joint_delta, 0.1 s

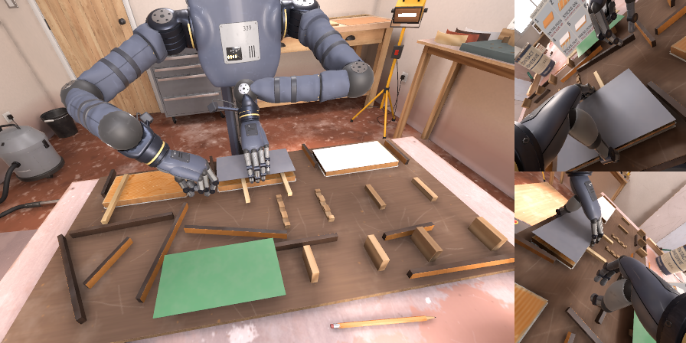R joints 59 49 -62 90 100 -72 -56, 522 -196 86, 0 -1 -100, 3 100 -1, 23, tips 15 28 125, 24 66 126, 6 66 125, -10 40 66, -21 39 59. L joints 68 13 -99 118 28 -97 102, 405 -45 41, 1 -1 -100, -100 5 -1, 96, tips 15 20 118, 21 -114 119, 4 -114 121, -12 -113 118, -28 -107 101. Torso joints 634. Base. Camera 974 -116 482, -77 12 -63, 21 98 -6

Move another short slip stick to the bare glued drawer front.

R515444472502469526550499t500500500i500500500m500500500r500500500l500500500 L499500500499499501500500t499498501i500503501m500500500r500500500l500500500 B500500500
